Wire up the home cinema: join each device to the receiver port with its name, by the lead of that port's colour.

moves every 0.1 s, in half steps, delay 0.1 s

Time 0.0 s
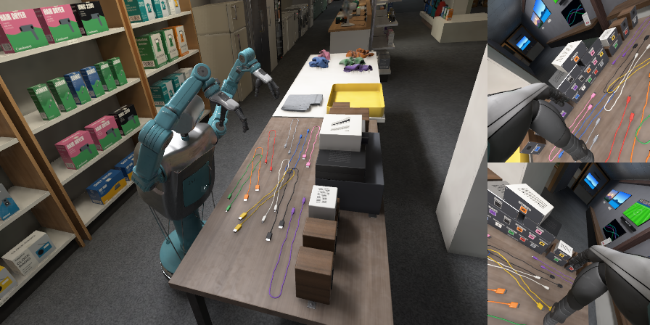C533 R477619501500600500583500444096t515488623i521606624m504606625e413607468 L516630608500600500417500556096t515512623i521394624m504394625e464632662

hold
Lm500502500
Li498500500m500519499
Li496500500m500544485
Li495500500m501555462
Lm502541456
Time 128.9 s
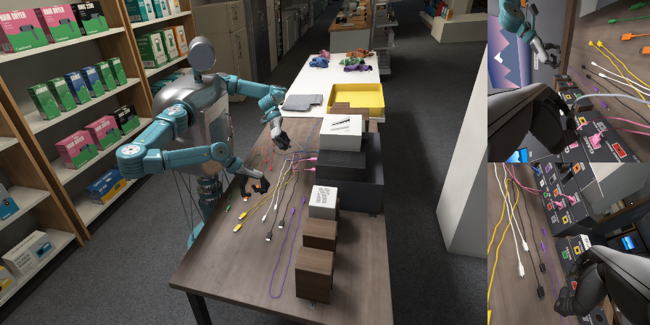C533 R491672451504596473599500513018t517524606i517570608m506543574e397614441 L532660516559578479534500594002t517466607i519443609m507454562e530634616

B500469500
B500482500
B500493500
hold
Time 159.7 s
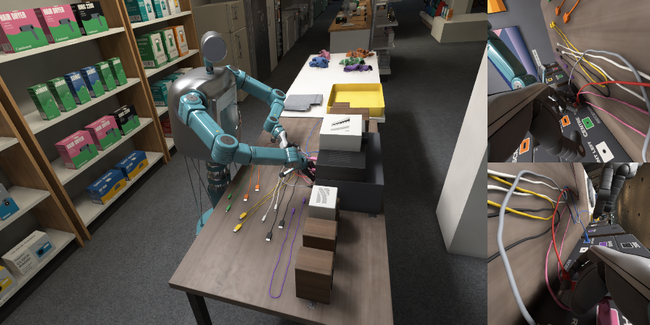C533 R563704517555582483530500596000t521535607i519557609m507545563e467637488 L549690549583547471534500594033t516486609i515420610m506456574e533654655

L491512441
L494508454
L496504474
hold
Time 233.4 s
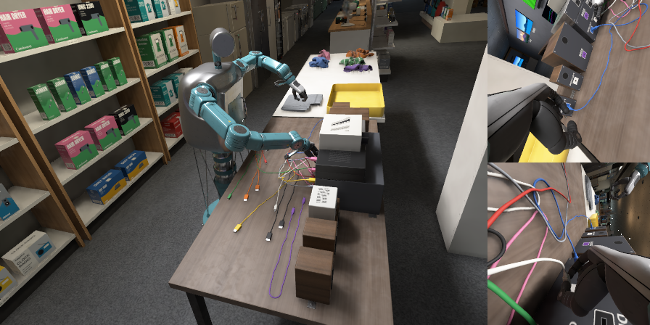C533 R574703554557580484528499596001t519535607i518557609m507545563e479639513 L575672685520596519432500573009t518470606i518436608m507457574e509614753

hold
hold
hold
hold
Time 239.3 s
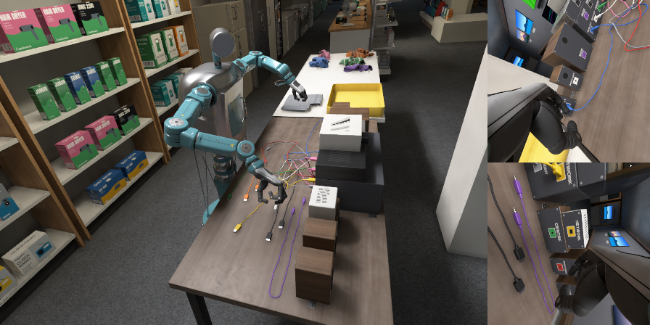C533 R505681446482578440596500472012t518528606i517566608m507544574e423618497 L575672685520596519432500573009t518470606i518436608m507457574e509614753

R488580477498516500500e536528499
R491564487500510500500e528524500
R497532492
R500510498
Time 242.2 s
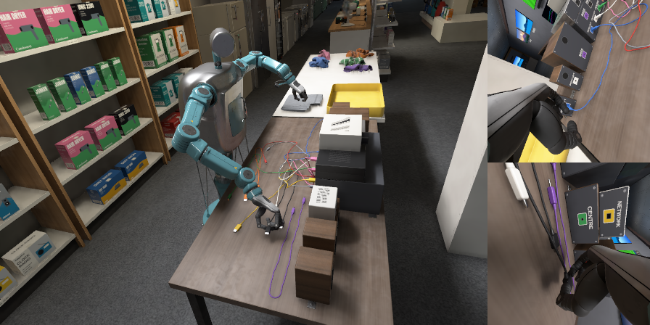C533 R501703442483578439596500474007t518531606i518561608m507544573e429623497 L575672685520596519432500573009t518470606i518436608m507457574e509614753

R516400529500476500500t503528481i506473479m500500497
R521404538500474500500m500500497
R526412550500472500500m500500497
R533426563500470502500
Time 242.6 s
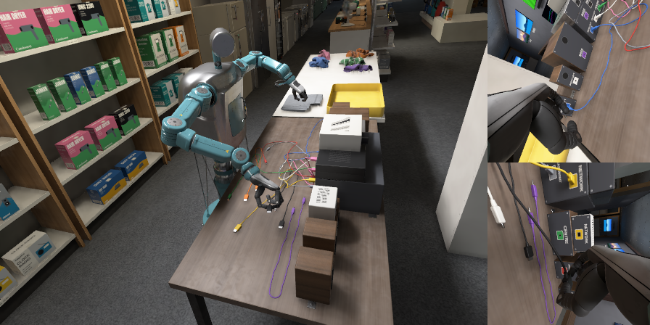C533 R504681449494578437600500490006t518532607i518561608m507544569e419616498 L575672685520596519432500573009t518470606i518436608m507457574e509614753

R538442575500468502500m500500497
R545460585500466500500
R548474590500464500500m500500497
R548484594500464500500
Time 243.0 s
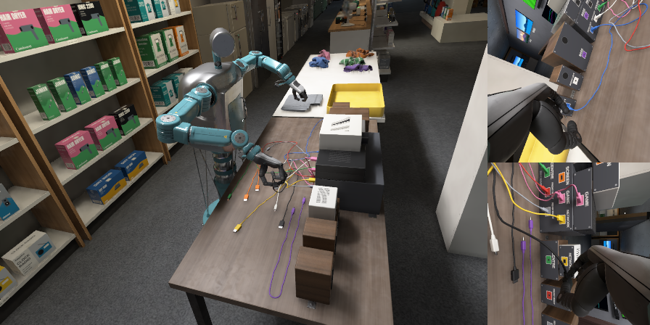C533 R513668464508578437599500514006t518532607i518561609m507544566e416613499 L575672685520596519432500573009t518470606i518436608m507457574e509614753

R548490594500464500500
R550492594502464500500m500501499
R550494594502462500500
R550494594500462500500
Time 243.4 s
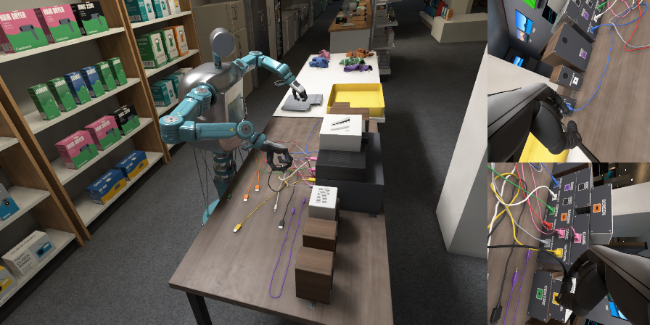C533 R524665485525578442592501540006t518532607i518561609m507544564e420615497 L575672685520596519432500573009t518470606i518436608m507457574e509614753

R548492596500462500500e543502490
R548492594502464500500e552504494
R550490594502464500500e554506494
R548494594500466500500
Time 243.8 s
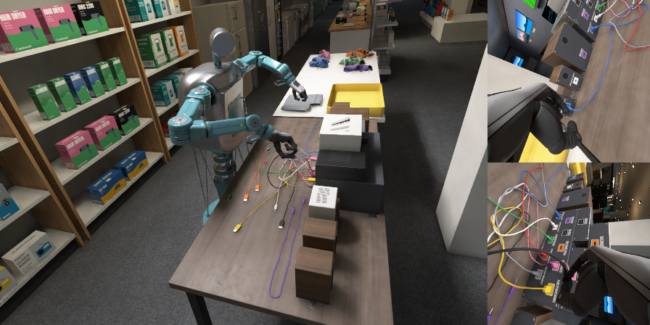C533 R535663506540578451577500563006t518532607i518561609m507545563e429616496 L575672685520596519432500573009t518470606i518436608m507457574e509613753

R550492594500466498500
R550496594502468500500
R550502594502470500500
R548514594500472500500
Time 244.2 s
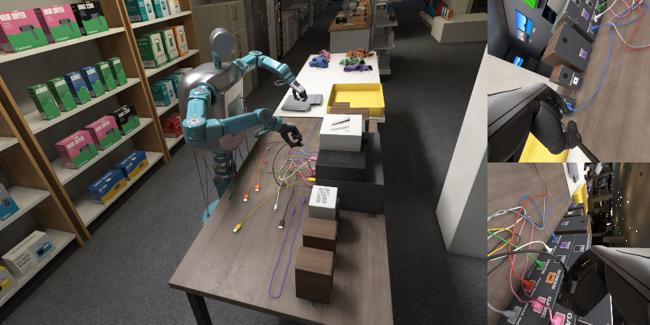C533 R545662527550578463559500581006t518532607i518561609m507545563e443618496 L575672685520596519432500573009t518470606i518436608m507457574e509614753

R546528591500474500500
R541544581500476500500
R536556571500478500500e560524521
R526556554500484500500e548522520
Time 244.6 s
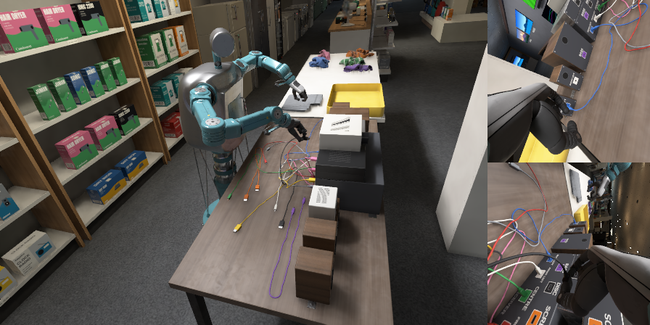C533 R555668547557578473542501591006t518532607i518561609m507545563e459623499 L575672685520596519432500573009t518470606i518436608m507457574e509614753

R519544535500490498500
R509526515
R502508506
hold
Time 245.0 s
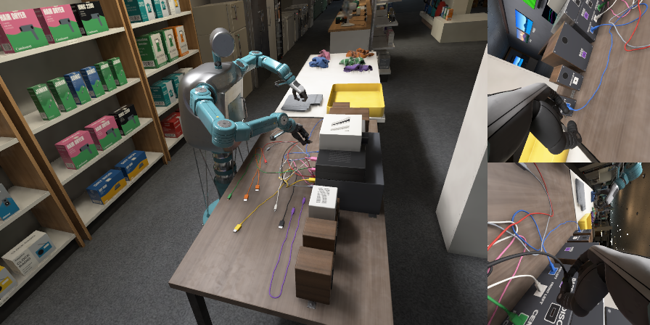C533 R560677555559578478534501594006t518532607i518561609m507545563e467627503 L575672685520596519432500573009t518470606i518436608m507457574e509614753

hold
hold
R507506487500498500500 L496500480502504498500t499506501i499494500
R514514475498496500500 L492502456504508496500t499511501i499489500
R519518466496496500500 L488502433505512492500t498515504i498485502
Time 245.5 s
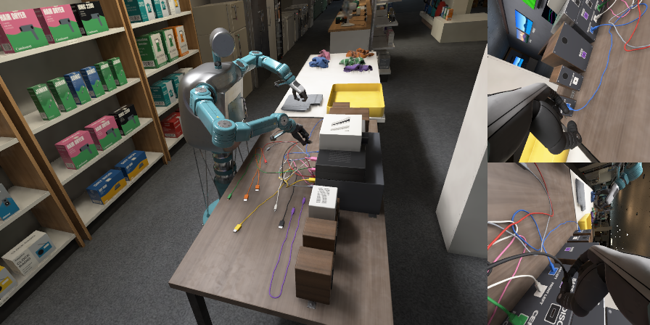C533 R560678555559578478534501594006t518532607i518561609m507545563e467627503 L574672684521596519432500574011t517471606i517435608m507457574e510614753

R521520466496494500500 L485502419509516489500t498511502
R520524470496494500500 L482504405511522485500t499506501
R516526475496496500500 L481504395512526481500
R515526483496498500500 L479504391512530479500
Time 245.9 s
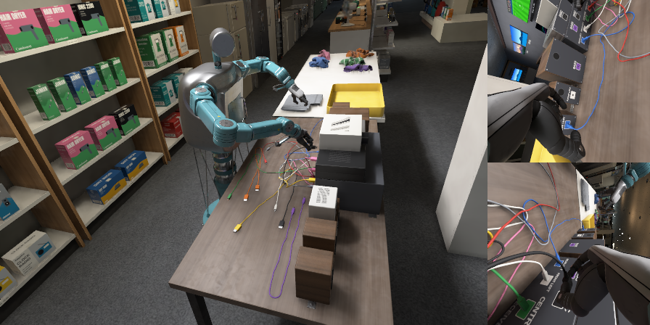C533 R565682548560577478530503595006t518532607i518561609m507545563e468627504 L572673667531593522442500581032t515486609i516420610m507457574e521624745

R513522491 L479502391512534477500e560552421
R514516495498500500500 L477502393512536473500e553546417
R514506495 L477504393510538471500e543544416
R512502495 L479506391508538471500e535542417
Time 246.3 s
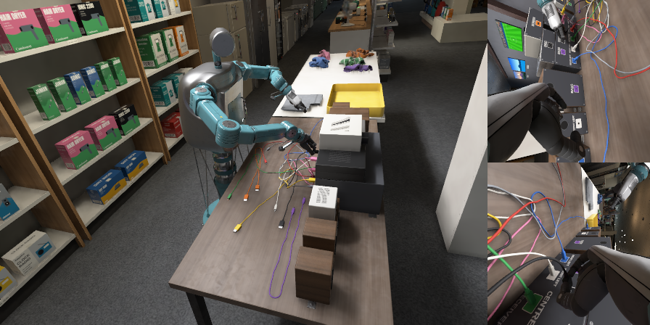C533 R568687545560577477529505596006t518532607i518561609m507545563e471629505 L569673644551583520463500593033t516486609i515420610m507457574e535636729

R510498497 L479504391508538469500
R506500498 L477504393503538468500
R506500498 L479504393502540470500
R504498500504500500500 L479506393500538470500
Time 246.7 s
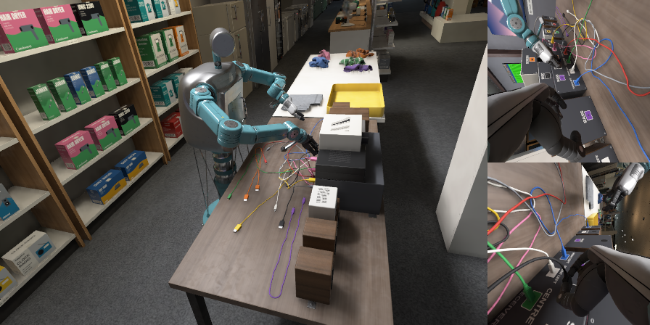C533 R570687544560577477529505595006t518532607i518561609m507545563e472629506 L565674620573568507490500600033t516486609i515420610m507457574e541645711

R504496500506500498500 L479506393498536470500e509518433
R504500500502500498500 L479506393496536472500
R504502502494500500500 L479504395494534474500
R504504500490500503500 L479506395492530479500
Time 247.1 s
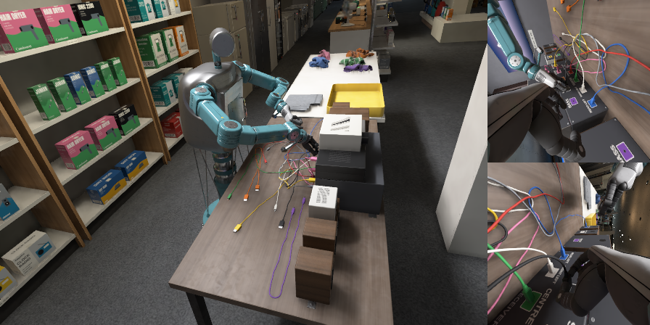C533 R570687545560577479529503596006t519532607i518561609m507545563e472630506 L561674595585551485518500598033t516486609i515420610m507457574e543649696

R502502496492500503500 L482510397493526483500
R501500492498500502500 L484510407495522484500e495508434
R501498492504500500500 L485512419495516488500e493506438
R504498496 L489510435
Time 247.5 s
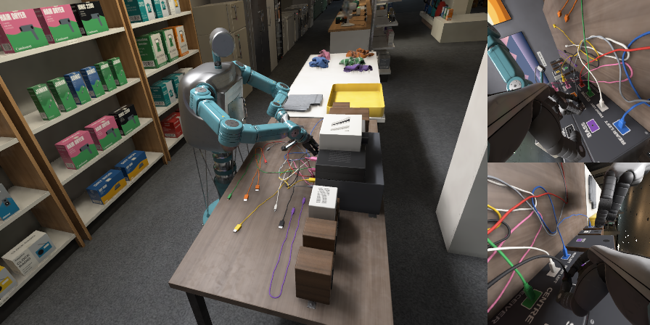C533 R570687544559577476529508595006t519532607i518561609m507545563e473629507 L558675573587537467536499593033t516486609i515420610m507457574e542652681

R506500500 L492508452498504500500
L496504474
hold
hold
